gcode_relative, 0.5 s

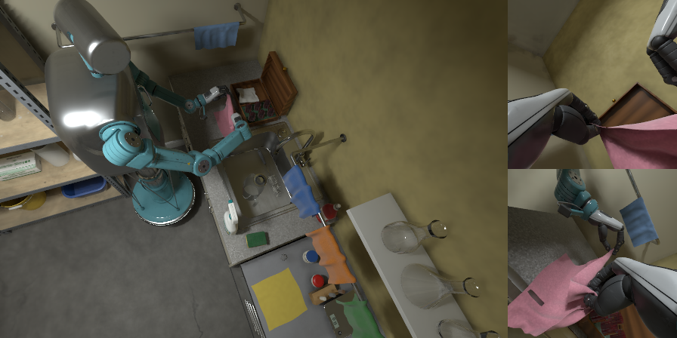R 538 -16 105, 27 21 -94, 0 98 22, 0, tips 15 43 122, 21 55 124, 4 54 123. L 536 156 164, 90 14 -42, -41 -9 -91, 0, tips 14 -45 122, 21 -53 125, 4 -51 124. Base. Camera 172 -710 1278, 27 32 -91, 92 -36 15

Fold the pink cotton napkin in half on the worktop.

T1 G91 G1 X4.3 Y-0.3 Z-4.8 A-0.2 B-0.2 C0.2 S0.0
T2 G91 G1 X5.1 Y0.3 Z-5.1 A-0.3 B0.5 C0.0 S0.0
